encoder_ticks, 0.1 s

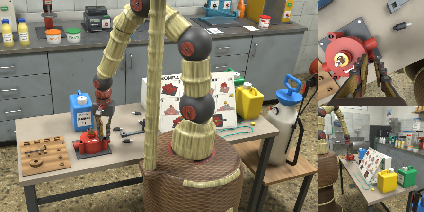R joints -38 9 43 105 -1 23 62, 383 271 84, 0 0 -100, -40 -92 0, 16. Torso joints 295. Base. Camera -930 528 1012, 81 -32 -50, -33 -94 6
1620,2149,2539,3237,2041,2311,2752,16,295,0,0,2048

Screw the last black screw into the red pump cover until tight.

1624,2145,2539,3243,2044,2308,2386,16,295,0,0,2048
